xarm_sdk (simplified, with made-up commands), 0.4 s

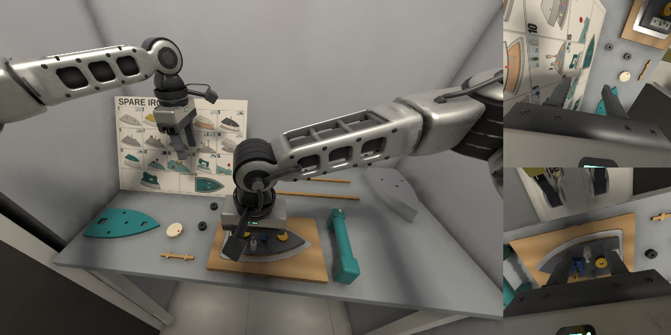R 314 20 60, 0 0 -100, 0 100 0, 58. L 501 217 172, 0 0 -100, -100 0 0, 58. Base. Camera 126 8 411, 79 7 -61, 9 -100 0
right.set_servo_cartesian([313.7, 20.1, 59.9, 179.9, -0.2, 179.7])
right.set_gripper_position(449)
left.set_servo_cartesian([500.5, 216.6, 172.3, 179.8, -0.1, -90.3])
left.set_gripper_position(445)
base.move(0.0, 0.0, 0.0)

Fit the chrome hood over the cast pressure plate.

right.set_servo_cartesian([313.9, 20.3, 60.1, 179.8, -0.2, 179.8])
right.set_gripper_position(850)
base.move(-0.2, 0.0, 0.0)
